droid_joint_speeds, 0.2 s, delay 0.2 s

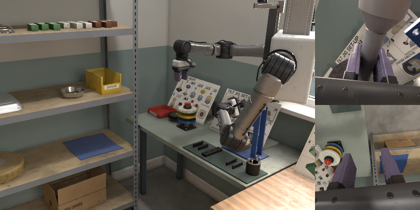R joints 81 24 -77 90 82 -99 88, 559 -84 430, 0 1 -100, 41 91 1, 46. L joints 22 -1 -68 88 104 -51 37, 236 -252 268, -48 -88 -1, -40 23 -89, 24. Torso joints 454. Base. Camera -45 1590 888, 38 -86 -33, -91 -41 2

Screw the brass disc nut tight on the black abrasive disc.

[0.00, 0.00, 0.00, 0.00, 0.00, 0.00, 0.00, 0.52, -0.04, -0.01, 0.00, -0.09, 0.04, -0.03, 0.01, 1.00, 0.000, 0.000, 0.000, 0.00]
